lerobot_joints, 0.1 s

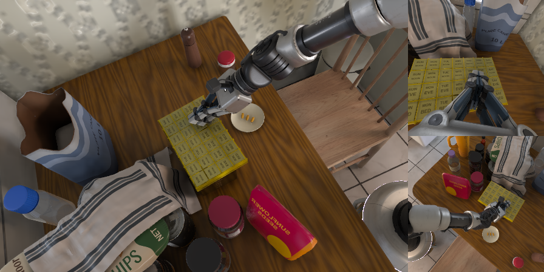R joints -55 70 68 -88 -23 -115, 378 679 196, 5 74 -67, 100 -6 0, 0. Torso joints 170. Camera -11 664 858, 45 2 -89, -24 -96 -14
{"j1.pos": -55.5, "j2.pos": 69.6, "j3.pos": 67.7, "j4.pos": -87.6, "j5.pos": -22.5, "j6.pos": -114.8, "grip.pos": 0, "t1.pos": 170.4}

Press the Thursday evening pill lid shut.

{"j1.pos": -55.5, "j2.pos": 71.7, "j3.pos": 66.5, "j4.pos": -85.7, "j5.pos": -22.5, "j6.pos": -116.9, "grip.pos": 0, "t1.pos": 170.4}
